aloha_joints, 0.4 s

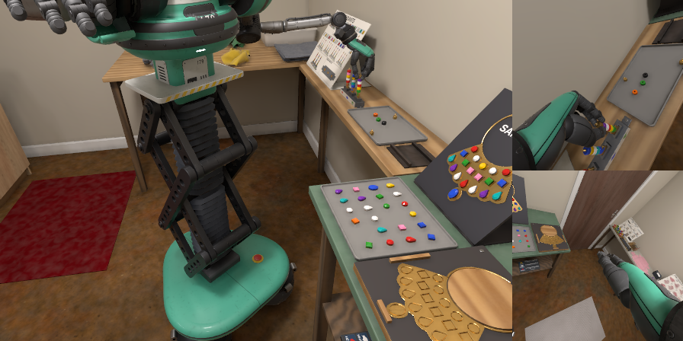R joints 66 111 -33 127 103 -76 25, 342 -377 1263, 0 0 -100, 100 0 0, 30, tips 55 104 74, 27 143 97, 5 153 102, -18 145 97, -40 123 85. L joints -48 26 65 104 66 -59 -19, 156 651 917, -1 0 -100, -89 -45 1, 5, tips 15 -35 124, 22 -55 126, 4 -55 125, -13 -48 122, -28 -50 109. Torso joints 352. Base. Camera 799 -507 1334, -62 57 -55, 70 72 -4
[-0.835, 0.453, 1.138, 1.815, 1.144, -1.038, -0.340, 0.05, 0.015, -0.035, 0.124, 0.022, -0.055, 0.126, 0.004, -0.055, 0.125, -0.013, -0.048, 0.122, -0.028, -0.050, 0.109, 1.153, 1.932, -0.580, 2.211, 1.791, -1.321, 0.431, 0.31, 0.055, 0.104, 0.074, 0.027, 0.143, 0.097, 0.005, 0.153, 0.102, -0.018, 0.145, 0.097, -0.040, 0.123, 0.085, 0.352, 0.000, 0.000, 0.000]

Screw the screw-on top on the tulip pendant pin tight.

[-0.801, 0.602, 1.154, 1.555, 1.529, -1.254, -1.050, 0.00, 0.017, -0.047, 0.121, 0.020, -0.046, 0.123, 0.004, -0.052, 0.123, -0.013, -0.048, 0.122, -0.028, -0.050, 0.109, 1.152, 1.932, -0.581, 2.212, 1.789, -1.320, 0.432, 0.31, 0.055, 0.104, 0.074, 0.027, 0.143, 0.097, 0.005, 0.153, 0.101, -0.018, 0.144, 0.098, -0.040, 0.123, 0.085, 0.353, 0.000, 0.000, 0.000]
